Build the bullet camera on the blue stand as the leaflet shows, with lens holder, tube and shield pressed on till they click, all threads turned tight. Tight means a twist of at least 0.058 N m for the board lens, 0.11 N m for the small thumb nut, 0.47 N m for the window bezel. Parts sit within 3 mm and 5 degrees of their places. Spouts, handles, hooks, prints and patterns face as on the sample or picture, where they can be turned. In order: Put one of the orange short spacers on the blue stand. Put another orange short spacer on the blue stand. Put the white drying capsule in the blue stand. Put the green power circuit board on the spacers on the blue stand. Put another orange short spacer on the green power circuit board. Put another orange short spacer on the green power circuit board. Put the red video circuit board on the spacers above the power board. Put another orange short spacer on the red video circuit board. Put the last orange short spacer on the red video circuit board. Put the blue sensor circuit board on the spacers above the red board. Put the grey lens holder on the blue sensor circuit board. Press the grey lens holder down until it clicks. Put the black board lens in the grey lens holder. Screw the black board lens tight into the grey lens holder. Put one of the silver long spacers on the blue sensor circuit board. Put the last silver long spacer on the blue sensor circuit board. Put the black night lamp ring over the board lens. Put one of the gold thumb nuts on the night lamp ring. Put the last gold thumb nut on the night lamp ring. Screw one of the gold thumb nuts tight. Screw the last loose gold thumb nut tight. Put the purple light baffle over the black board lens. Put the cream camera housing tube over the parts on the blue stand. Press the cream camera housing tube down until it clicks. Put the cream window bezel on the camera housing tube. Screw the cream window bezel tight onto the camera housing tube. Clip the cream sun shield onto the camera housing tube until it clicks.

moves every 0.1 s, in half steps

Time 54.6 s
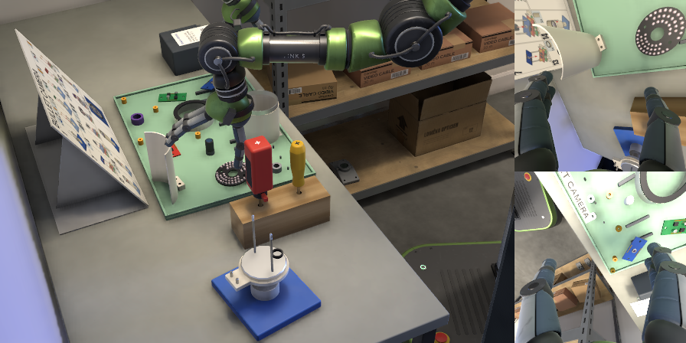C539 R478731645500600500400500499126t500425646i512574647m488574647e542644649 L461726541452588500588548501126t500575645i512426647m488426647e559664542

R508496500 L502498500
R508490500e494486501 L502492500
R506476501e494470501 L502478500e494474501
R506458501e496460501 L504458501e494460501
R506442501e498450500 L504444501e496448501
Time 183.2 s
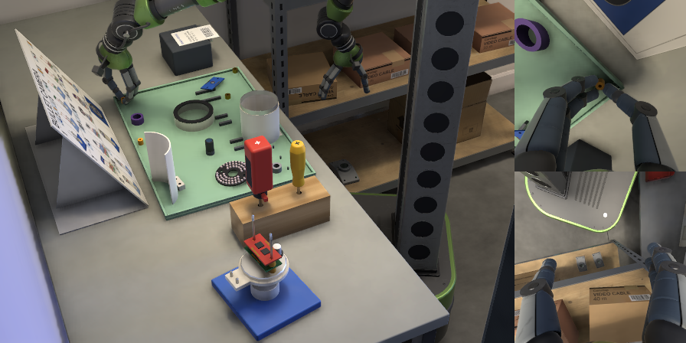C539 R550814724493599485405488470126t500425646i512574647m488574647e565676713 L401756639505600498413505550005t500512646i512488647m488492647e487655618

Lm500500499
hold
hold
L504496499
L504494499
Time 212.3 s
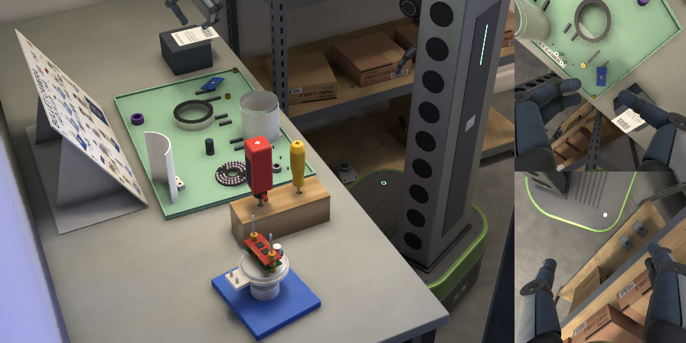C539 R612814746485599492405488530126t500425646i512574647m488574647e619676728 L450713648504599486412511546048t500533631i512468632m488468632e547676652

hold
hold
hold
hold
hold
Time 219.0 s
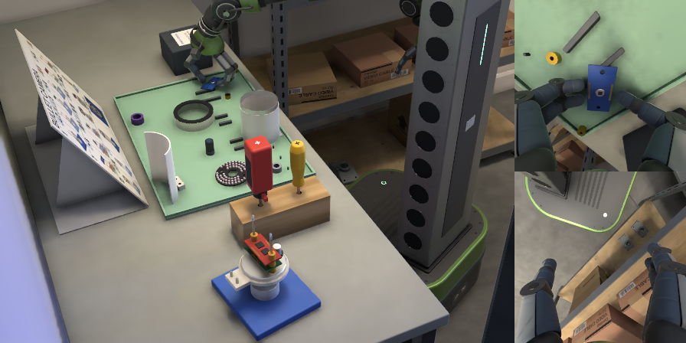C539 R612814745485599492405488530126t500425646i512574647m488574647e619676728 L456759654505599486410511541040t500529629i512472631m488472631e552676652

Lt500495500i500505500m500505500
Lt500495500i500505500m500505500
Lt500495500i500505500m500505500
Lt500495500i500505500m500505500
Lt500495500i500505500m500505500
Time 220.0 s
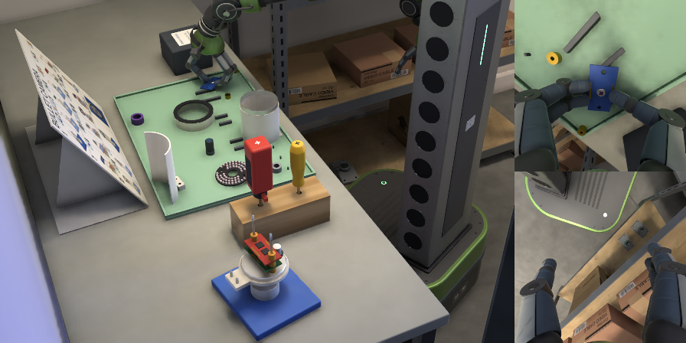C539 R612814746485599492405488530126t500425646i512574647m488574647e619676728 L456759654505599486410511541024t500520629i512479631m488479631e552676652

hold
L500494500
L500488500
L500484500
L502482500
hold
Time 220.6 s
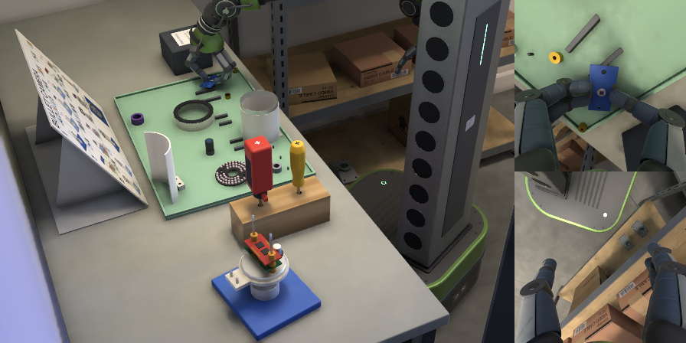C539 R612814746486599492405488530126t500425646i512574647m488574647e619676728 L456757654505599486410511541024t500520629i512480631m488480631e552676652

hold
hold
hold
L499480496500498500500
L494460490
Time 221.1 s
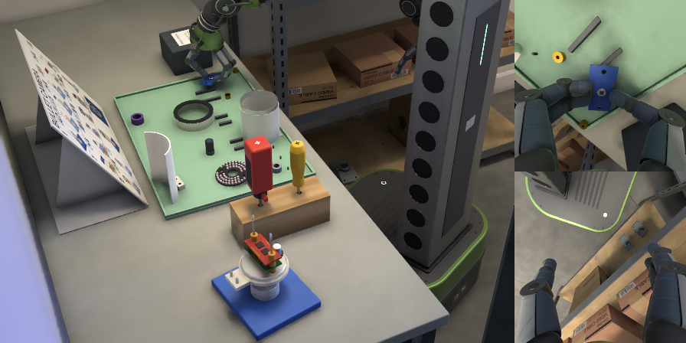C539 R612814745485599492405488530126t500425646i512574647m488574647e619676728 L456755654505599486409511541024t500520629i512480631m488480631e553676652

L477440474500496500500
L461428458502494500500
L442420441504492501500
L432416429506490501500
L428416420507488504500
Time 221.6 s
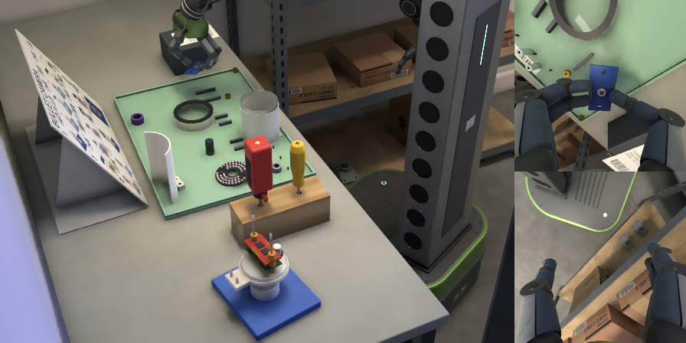C539 R612814746485599492405488530126t500425646i512574647m488574647e619676728 L447740645505599489407509537024t500520629i512480631m488480631e547676653

L427416415507486504500
L428416413507484504500
L426416413507484504500
L425416415507484506500
L425418415507484506500
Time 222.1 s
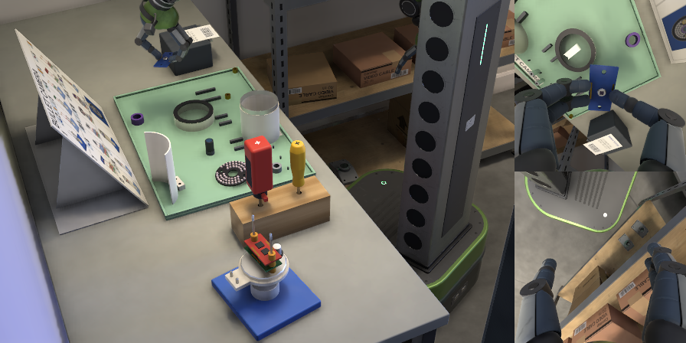C539 R612814745485599492405488530126t500425646i512574647m488574647e619676728 L431724628503600495404504527024t500520629i512480631m488480631e531676649

L425418417505486503500
L425416419505490503500
L424416421503492503500
L424416421503494503500
L427418425503494503500
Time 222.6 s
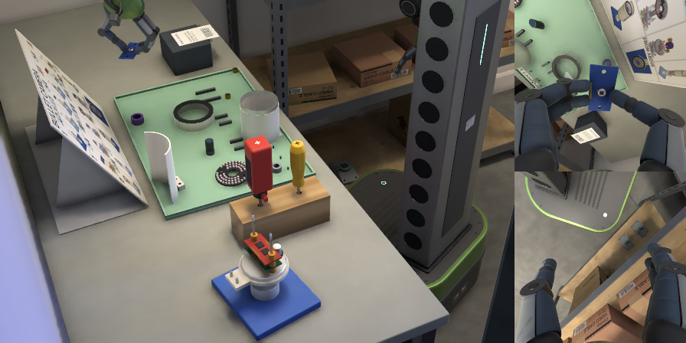C539 R612814745486599492405488530126t500425646i512574647m488574647e619676728 L415707611502600499402502520024t500520629i512480631m488480631e512671641

L432422429
L444436442501496502500
L457452455
L475472474
hold
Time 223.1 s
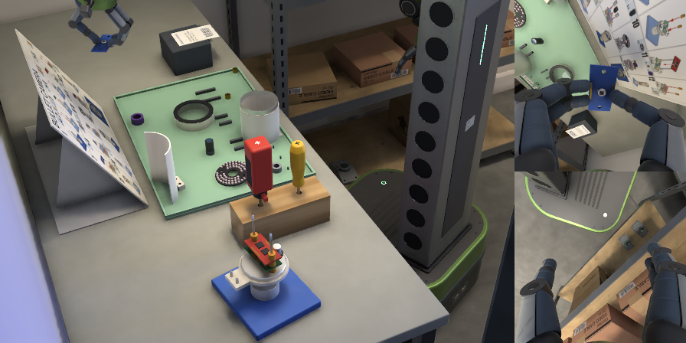C539 R612814745486599492405488530126t500425646i512574647m488574647e619676728 L405697601501600500402501518024t500520629i512480631m488480631e499664633

L499494498500500502500
hold
hold
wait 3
L506496501
hold
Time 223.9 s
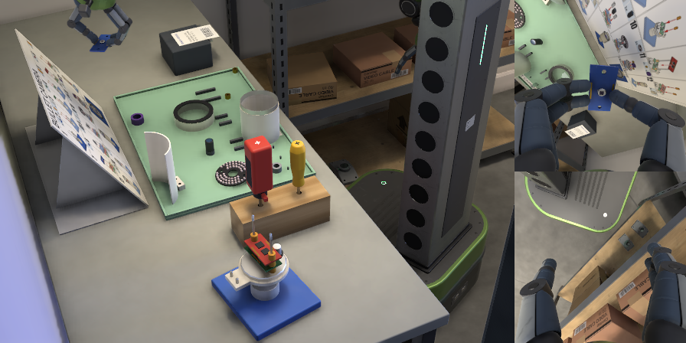C539 R612814745486599492405488530126t500425646i512574647m488574647e619676728 L405697601500600500402500518024t500520629i512480631m488480631e498664633

hold
hold
hold
B500501504
B500505516
B500509533
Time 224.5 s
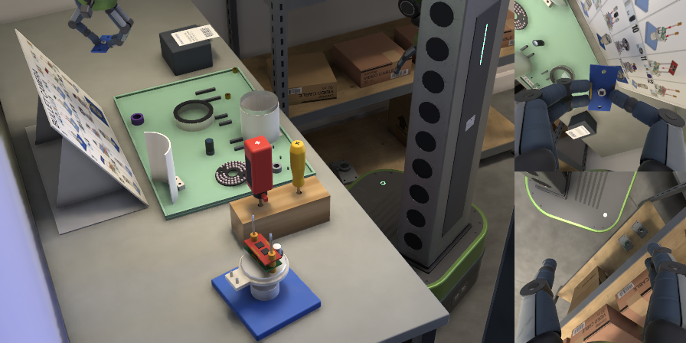C539 R611814745486599492405488528126t500425646i512574647m488574647e617676728 L406697598500600499401500516024t500520629i512480631m488480631e499664630

L501500496502500500500 B501514549
B501517560
B500519566
B500519567
B500518563
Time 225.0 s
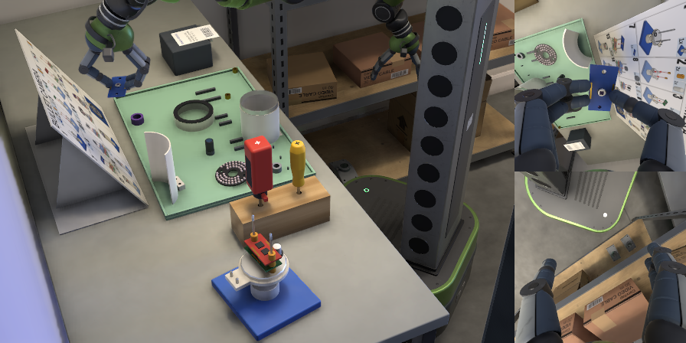C539 R590814741488599489401489507126t500425646i512574647m488574647e601676725 L422697552500600500400500495024t500520629i512480631m488480631e506664604

B500514553
B500510538
B500505521
B501503511
B502504516
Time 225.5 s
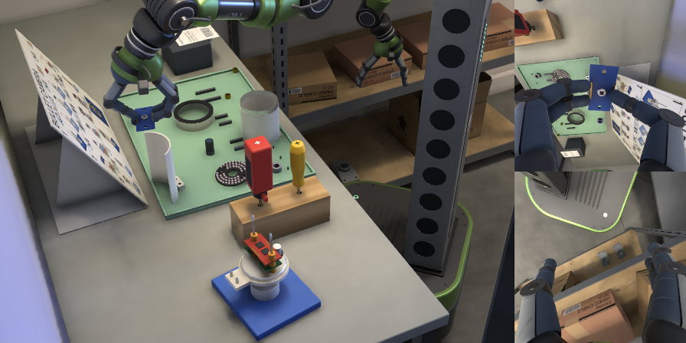C539 R580814736489599488401488495126t500425646i512574647m488574647e591676722 L437697528500600500402500482024t500520629i512480631m488480631e513664590

B504508532
B505512549
B506516560
B507518566
B507518567
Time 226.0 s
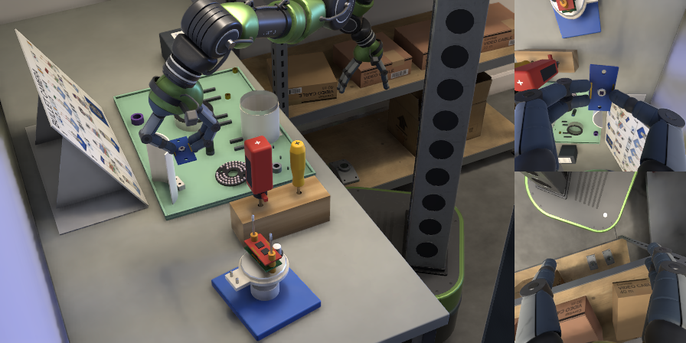C539 R563814729492599486403488477126t500425646i512574647m488574647e577676717 L460697498500600500406500465024t500520629i512480631m488480631e524664573

B506516563
B505513552
B504509538
B502505521
hold
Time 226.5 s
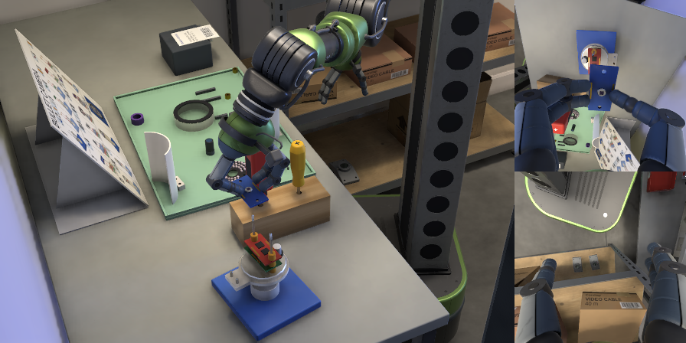C539 R549814719494599485409489461126t500425646i512574647m488574647e565676710 L486697474500600500414500449024t500520629i512480631m488480631e537664559

hold
hold
hold
hold
L512508509500496500500
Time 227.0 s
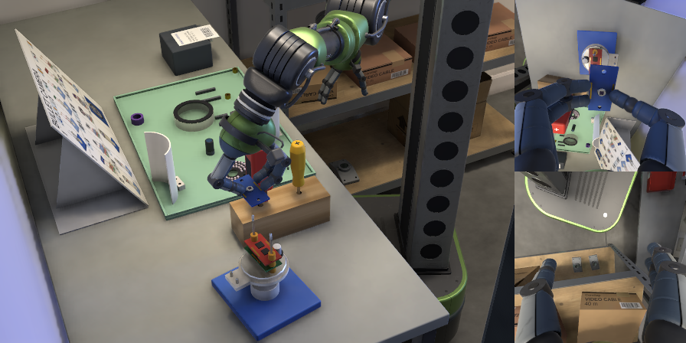C539 R549814719494599485409488461126t500425646i512574647m488574647e565676710 L486697475500600500414500449024t500520629i512480631m488480631e536664559

L520522521500492500500
L517556524500492500500
L509584523500494500500
L503590513
L500580508
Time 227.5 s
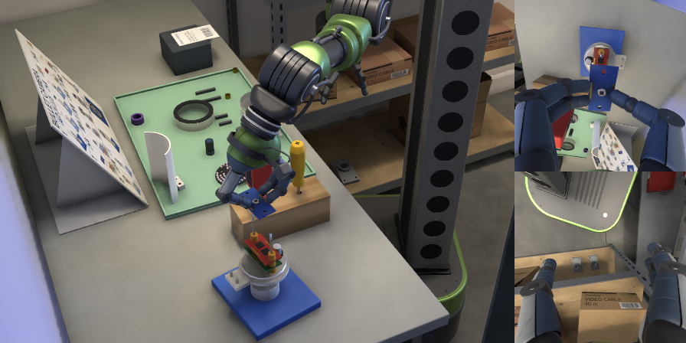C539 R549814719494599485409488461126t500425646i512574647m488574647e565676710 L488708478500600501416500446024t500520629i512480631m488480631e539667564

L501550502
hold
hold
hold
hold
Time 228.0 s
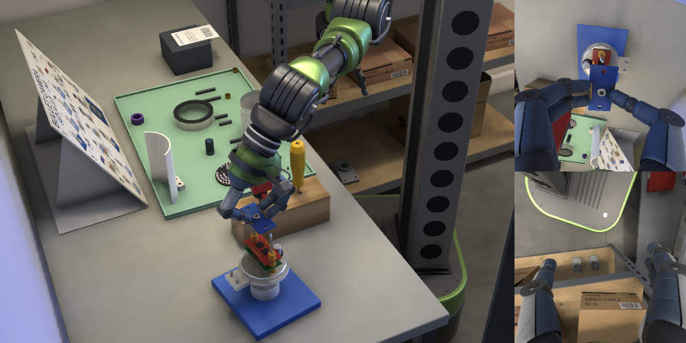C539 R549814719494599485409488461126t500425646i512574647m488574647e565676710 L488715478500600500416500446024t500520629i512480631m488480631e539667565

hold
L501498502
hold
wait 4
L509500496497500503500
L515504489494500507500
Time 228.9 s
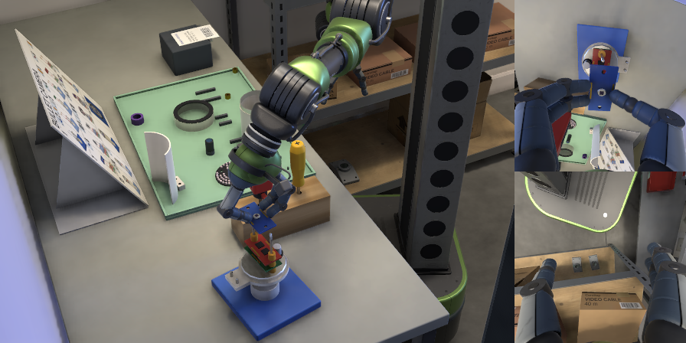C539 R549814719494599485409488461126t500425646i512574647m488574647e565676710 L488715478500600500416500446024t500520629i512480631m488480631e539667565

L517510490494500509500
L512514494
L506522499
L504532501
L502544500
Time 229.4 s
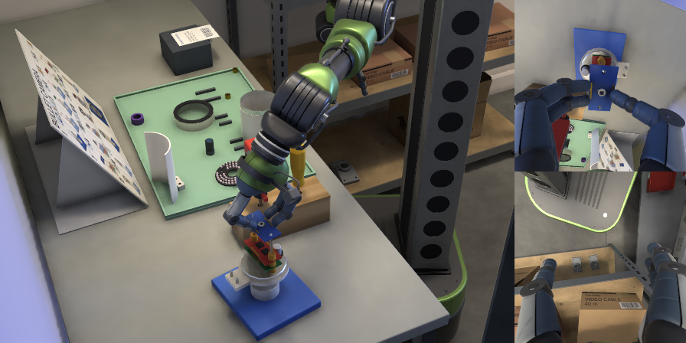C539 R549814719494599485409488461126t500425646i512574647m488574647e565676710 L490719476496600498416495446024t500520629i512480631m488480631e541668566

L501552502
L501546502
L501534502i500502500m500502500
L501518502t500499500i500501500m500501500
Lt500501500i500499500m500499500
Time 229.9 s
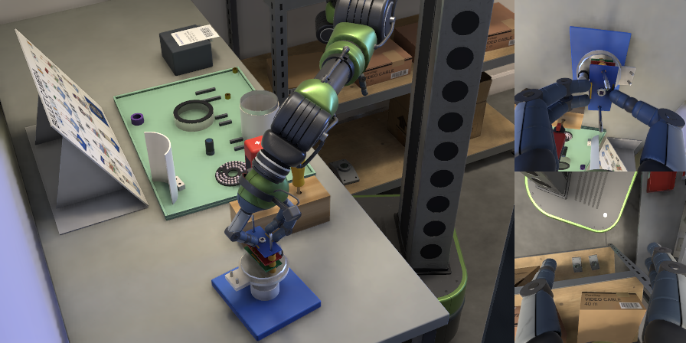C539 R549814719494599485409488461126t500425646i512574647m488574647e565676710 L490728476496600498416495446024t500520629i512480631m488480631e541668566

Lt500503500i500498500m500498500
Li500497500m500497500
Li500498500m500498500
hold
Lt500501500
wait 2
L501482502
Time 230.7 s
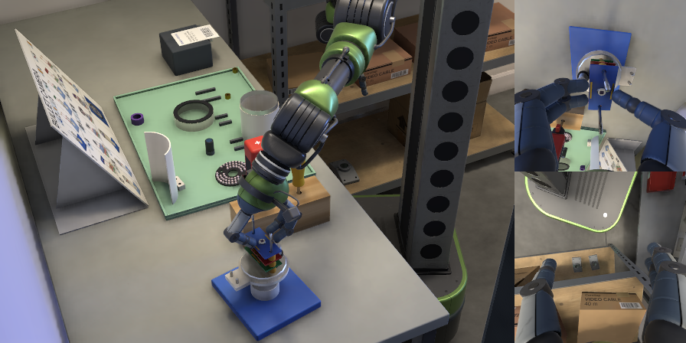C539 R549814719494599485409488461126t500425646i512574647m488574647e565676710 L490728476496600497416495446030t500524629i512477631m488477631e541668566

L501466502
L501444502
L503434503
L503436503
L503448503
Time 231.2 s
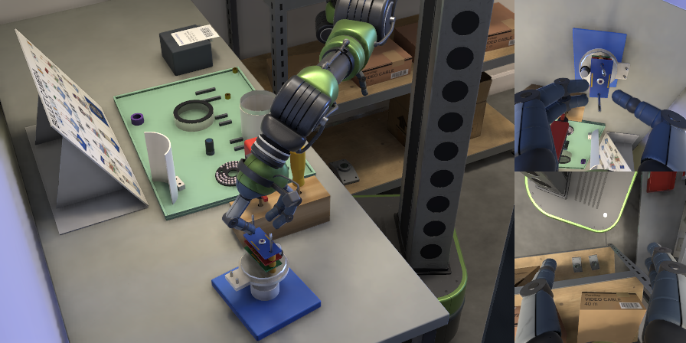C539 R549814719494599485409488461126t500425646i512574647m488574647e565676710 L490718476496600497416495446030t500524629i512477631m488477631e541668566

L501466502
hold
hold
hold
hold
Lt500502503i500498502m500498502
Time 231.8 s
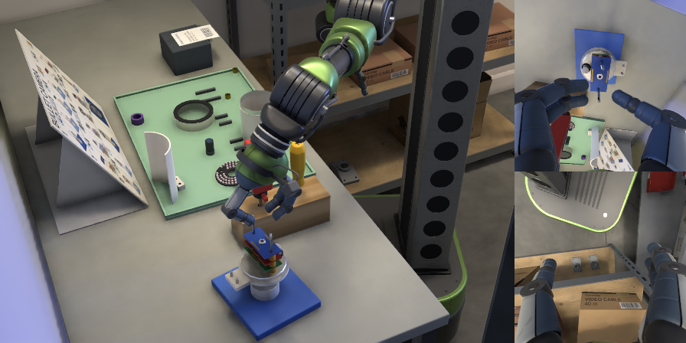C539 R549814719494599485409488461126t500425646i512574647m488574647e565676710 L490714476496600498416495446030t500524629i512477631m488477631e541668566

Lt500513511i500487510m500487510
Lt500532517i500469516m500469516
Lt500543514i500461514m500461514
Lt500537506i500466507m500466507
Li500480501m500480501
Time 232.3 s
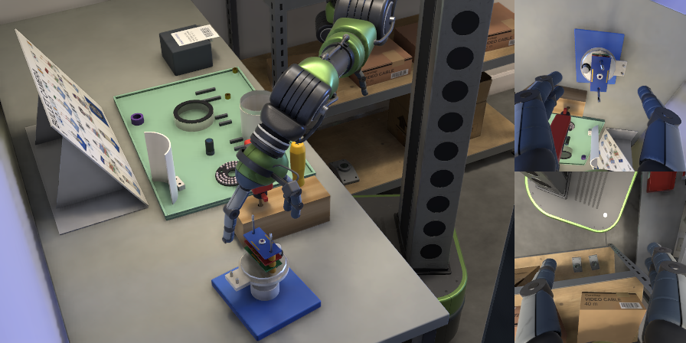C539 R549814719494599485409488461126t500425646i512574647m488574647e565676710 L490714476496600498416495446118t500570647i512434648m488434648e541668566

Lt500509498i500488498m500488498
hold
Li500496499m500496499
L501490502t500492500i500508500m500508500
L501478502t500488500i500512500m500512500
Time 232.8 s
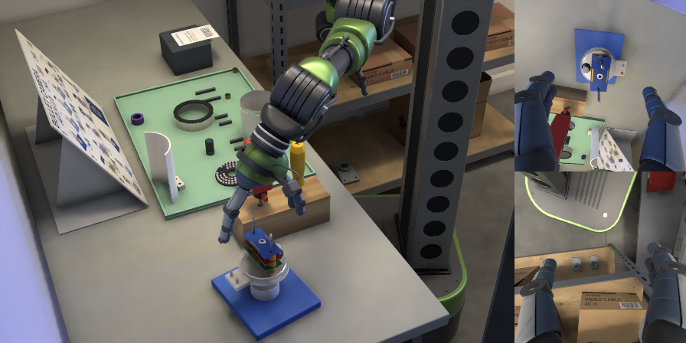C539 R549814719494599485409488461126t500425646i512574647m488574647e565676710 L490714476496600498416495446122t500570646i512431647m488431647e541668566

L501472502t500489500i500511500m500511500
Lt500490499i500510499m500510499
Lt500489500i500511500m500511500
Lt500489500i500511500m500511500
Lt500488500i500512500m500512500
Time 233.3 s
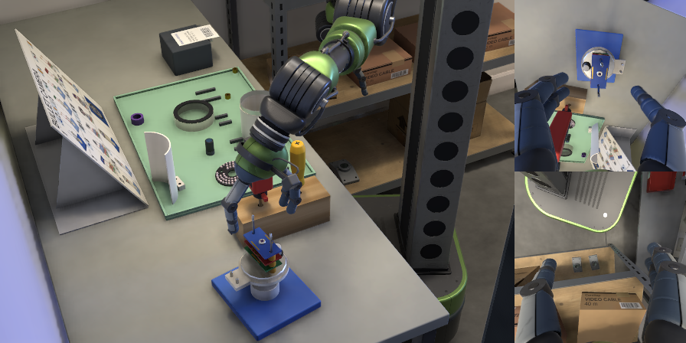C539 R549814719494599485409488461126t500425646i512574647m488574647e565676710 L490711476496600498416495446087t500553646i512449647m488449647e541668566

Lt500489500i500511500m500511500
Lt500489500i500511500m500511500
Lt500489500i500512500m500512500
Lt500488500i500512500m500512500
Lt500488500i500512500m500512500
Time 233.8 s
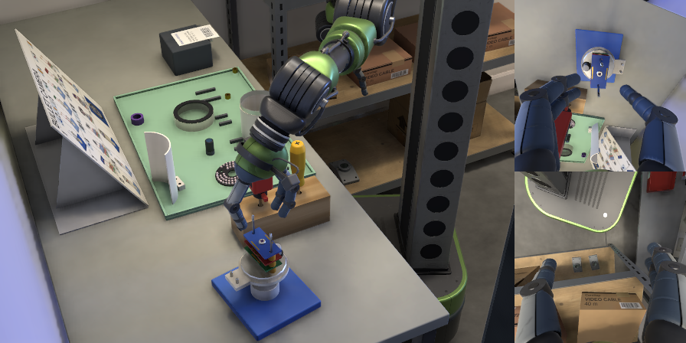C539 R549814719494599485409488461126t500425646i512574647m488574647e565676710 L490711476496600498416495446053t500536646i512466647m488466647e541668566

Lt500488500i500511500m500511500
Lt500496499i500503499m500503499
Lt500496500i500503500m500503500
L501496504500502500500t500497499i500502499m500502499
L493492521499520496500t500497500i500503500m500503500
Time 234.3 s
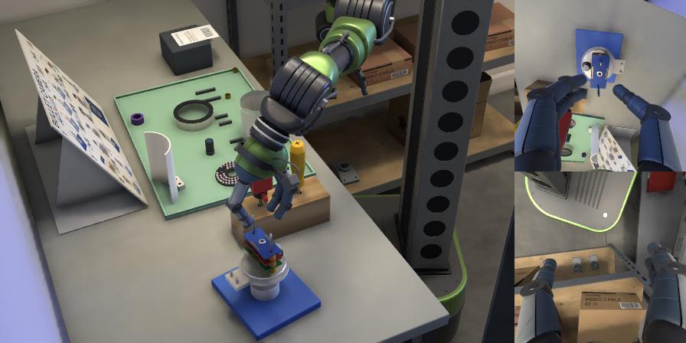C539 R549814719494599485409488461126t500425646i512574647m488574647e565676710 L490711476496600498416495446036t500527645i512473646m488473646e541668566

L481484539500542492500t500497500
L460478556501562486500t500495499i500504500m500504500
L443472569501574480500t500499500i500501500m500501500
L428470578500578475500t500501500
L421468584500582473500
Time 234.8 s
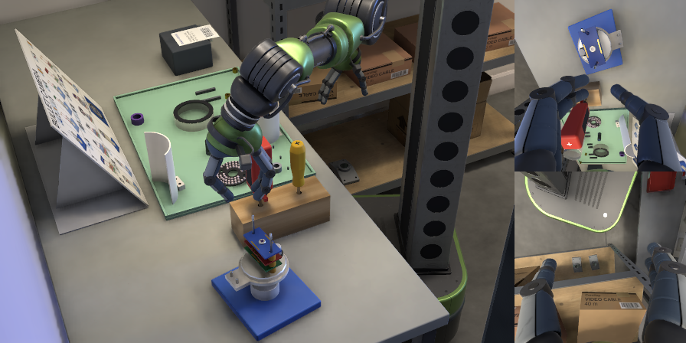C539 R549814719494599485409488461126t500425646i512574647m488574647e565676710 L480707488507600497401507488032t500524645i512476646m488476646e536667566

L419468590500582473500
L421470592498582473500
L425476600498580473500
L430478605498580473500
L437486611500580473500
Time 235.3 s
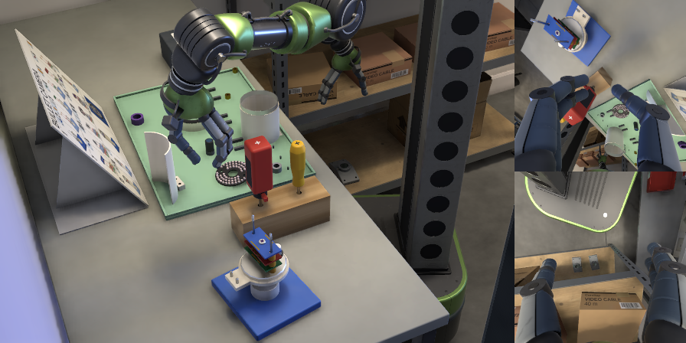C539 R549814719494599485409489461126t500425646i512574647m488574647e565676710 L465702507522597486413526543033t500525645i512476646m488475646e526664568

L446496617500580473500
L454512619501578478500
L462528620500576484500
L481552617502570490500
L503572610505564495500
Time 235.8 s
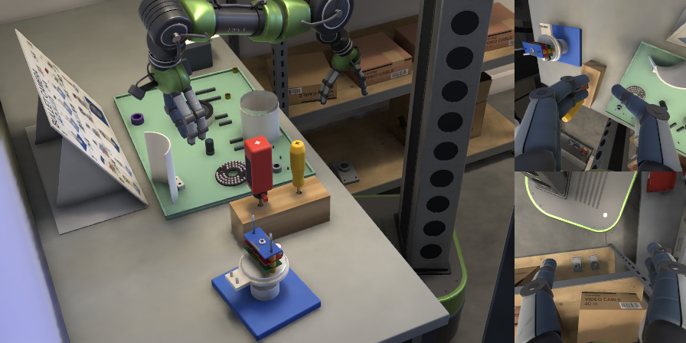C539 R549814719494599485409489461126t500425646i512574647m488574647e565676710 L456707530524593473451535580033t500525645i512476646m488475646e521666577

L533586596511552498500
L554590585515542499500
L573590575518530500500
L584588569520522501500
L594586565522514503500
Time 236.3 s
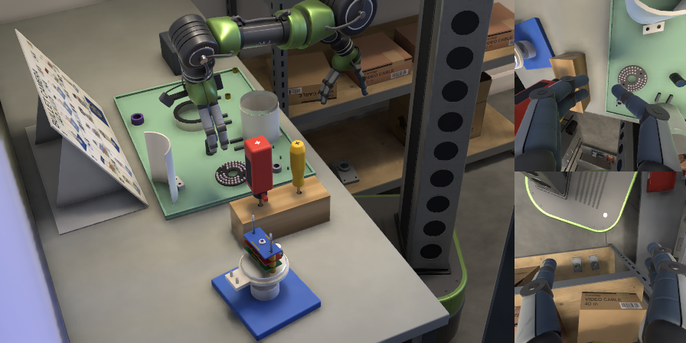C539 R549814719494599485409488461126t500425646i512574647m488574647e565676710 L468725546517596478474526593033t500525645i512476646m488475646e534673588

L597584562521508507500
L599584560520500511500
L598582562519494515500
L597576562518488519500
L592568563516482520500
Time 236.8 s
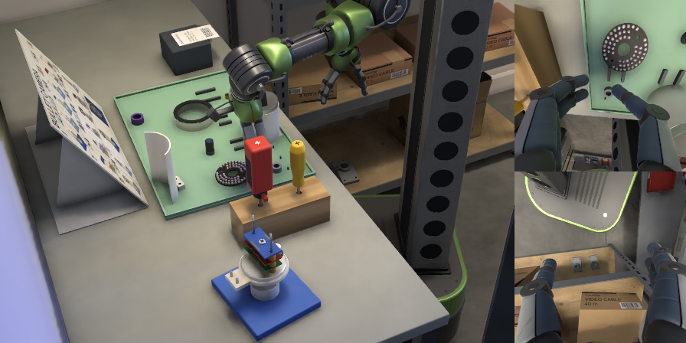C539 R549814719494599485409488461126t500425646i512574647m488574647e565676710 L487742559509599492471511595033t500525645i512476646m488475646e552677599

L578554553514482518500
L560540543509484514500
L535522527506490510500
hold
hold
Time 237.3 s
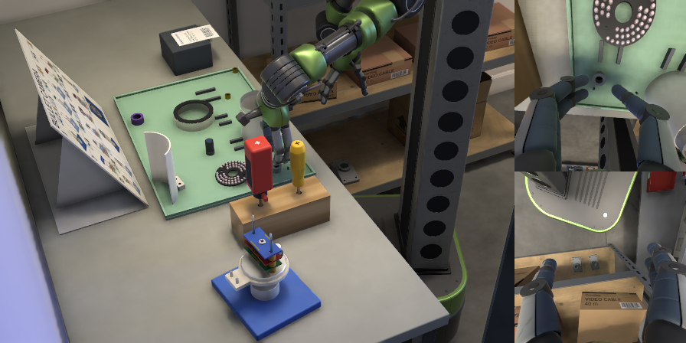C539 R549814719494599485409488461126t500425646i512574647m488574647e565676710 L496749566501600498462502593033t500525645i512476646m488475646e563676609

L502500500
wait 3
L502500500
hold
hold
L500500498
hold
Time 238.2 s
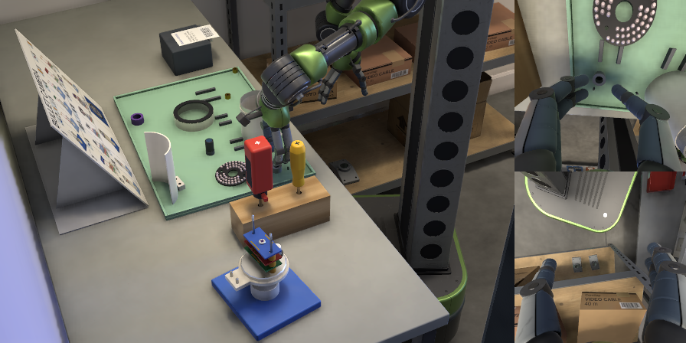C539 R549814719494599485409488461126t500425646i512574647m488574647e565676710 L496749566501600498462502593033t500525645i512476646m488475646e564676609

hold
hold
L502514500
L502526500
L502534500
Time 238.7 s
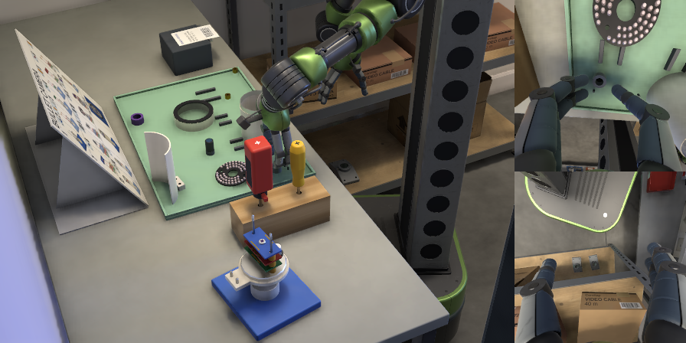C539 R549814719494599485409488461126t500425646i512574647m488574647e565676710 L496751566501600498462502593033t500525645i512476646m488475646e563676609

L502530499
L502526500
L502522500
L502516500
hold
